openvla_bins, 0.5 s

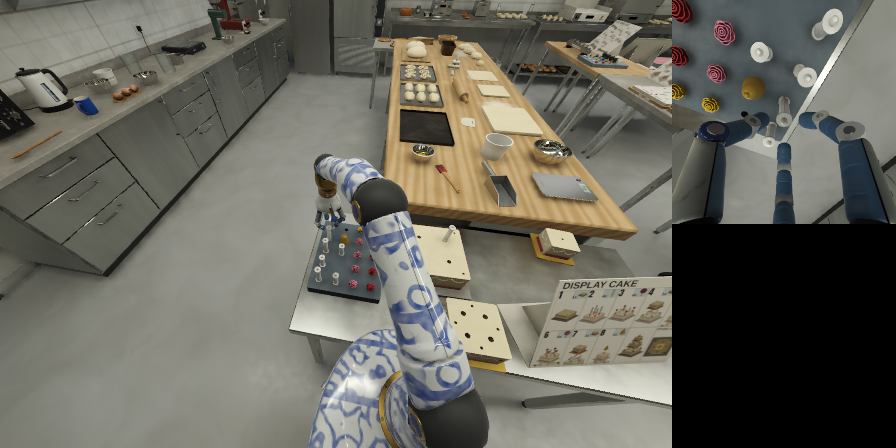R -28 -6 874, 0 65 76, -96 -20 17, 39, tips 0 -27 147, 24 14 147, -24 14 146. Base. Camera 801, 0 -65 -76

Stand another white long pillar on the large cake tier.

127 147 150 128 128 128 70 128 128 128 128 128 128 128 128 128 128 128 128
